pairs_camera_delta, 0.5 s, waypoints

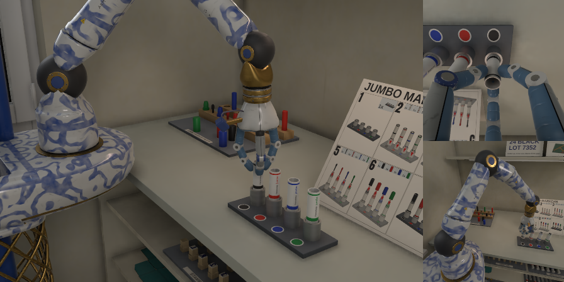R 102 54 1085, 5 93 36, -4 -35 93, 17, tips 0 -18 146, 14 7 147, -14 8 146. Base. Camera 522, -1 -94 -34

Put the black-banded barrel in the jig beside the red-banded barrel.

position x=+0 y=-16 z=-5 grip=+9 thumb thumb_x=+0 thumb_y=-5 thumb_z=+0 index index_x=+6 index_y=+3 index_z=+0 middle middle_x=-5 middle_y=+3 middle_z=+0 | base forward=+0 left=+0 turn_left=+0.0
